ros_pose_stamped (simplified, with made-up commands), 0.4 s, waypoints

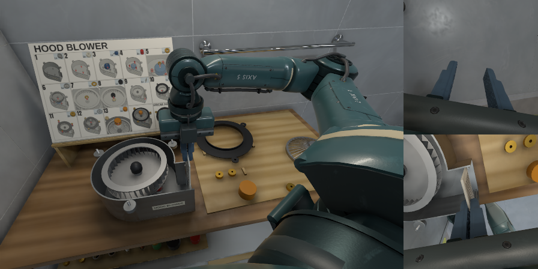R 357 -224 987, 1 3 -100, -48 -88 -3, 2. L -144 375 396, -42 -9 -90, -75 59 29, 41. Base. Head -40 40. Camera 95 -54 1313, 59 -49 -64, -64 -77 0
right_pose: {position: {x: 0.3566, y: -0.2245, z: 0.9875}, orientation: {x: -0.968, y: 0.249, z: 0.002, w: 0.017}}
right_gripper: {position: 0.0017}
left_pose: {position: {x: -0.1442, y: 0.3754, z: 0.3958}, orientation: {x: 0.447, y: -0.867, z: -0.056, w: 0.215}}
left_gripper: {position: 0.0410}
base: {forward: 0.0000, left: 0.0000, turn_left: 0.000}
head: {pan: -0.690, tilt: 0.697}

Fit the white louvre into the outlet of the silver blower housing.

right_pose: {position: {x: 0.3566, y: -0.2245, z: 0.9811}, orientation: {x: -0.968, y: 0.248, z: 0.002, w: 0.019}}
right_gripper: {position: 0.0004}
left_pose: {position: {x: -0.1442, y: 0.3752, z: 0.3957}, orientation: {x: 0.445, y: -0.867, z: -0.056, w: 0.216}}
base: {forward: -0.0006, left: 0.0003, turn_left: 0.000}
